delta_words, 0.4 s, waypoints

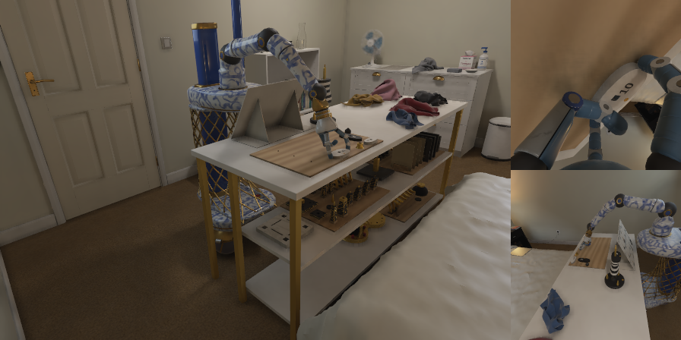R 300 477 1229, 24 93 -27, 61 -36 -70, 88, tips 0 26 97, 56 32 146, -57 31 146. Base. Camera 1249, -2 40 92, 100 5 0

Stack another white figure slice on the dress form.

R up 17 away 1 close 15t500501501i489500502m513498501
